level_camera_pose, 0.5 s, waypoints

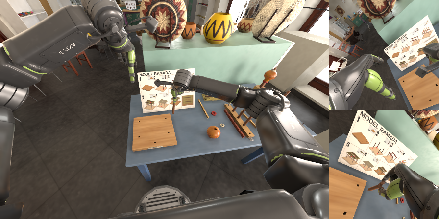R 58 440 481, 0 100 -1, 1 1 100, 10, tips 15 29 124, 16 62 125, 7 45 63, -10 42 56, -22 42 51. L -129 230 417, 0 100 0, 14 0 -99, 96, tips 15 12 123, 21 -106 124, 4 -106 125, -13 -107 122, -28 -104 102. Base. Head -8 48. Camera 1421, 0 74 67, 100 0 0
R514610370500600499501501600010t500500500i500500500m500500500r500500500l500500500 L468557354500600500514500401096t500500500i500500500m500500500r500500500l500500500 B500500500 E500500

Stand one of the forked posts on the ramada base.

R501616373499600500487500599000t502517495i503483494 L467558354
